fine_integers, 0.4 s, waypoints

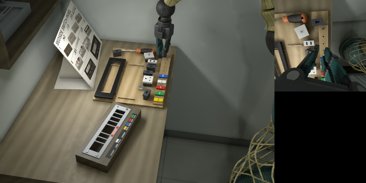R 415 -627 910, 0 -2 -100, -63 77 -2, 18. Base. Camera 1052 649 1868, -28 -70 -65, -93 36 0
41485,-62699,91034,10513,-29537,314,1839,0,0,0

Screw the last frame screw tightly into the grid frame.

39402,-62821,89572,15444,-27385,17,1840,0,5,2
